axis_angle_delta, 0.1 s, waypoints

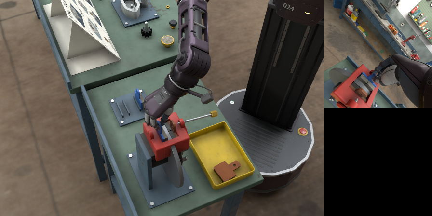R 690 -182 1058, -2 -4 -100, 86 -51 0, 0, tips 13 33 105, 20 47 105, 5 45 106, -8 36 47, -18 35 43. Base. Camera 1209 114 1952, -51 -29 -81, -48 88 0

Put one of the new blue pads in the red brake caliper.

position: -0.1 0.0 -1.6; rotation: -0.82 0.57 0.02 0.3; gripper: 0.0; thumb: 0.0 1.6 -0.6; index: -0.2 -0.7 -0.3; middle: 0.0 -0.8 -0.4; ring: 0.0 0.0 0.0; little: 0.0 0.0 0.0
base: 0.0 0.0 0.0
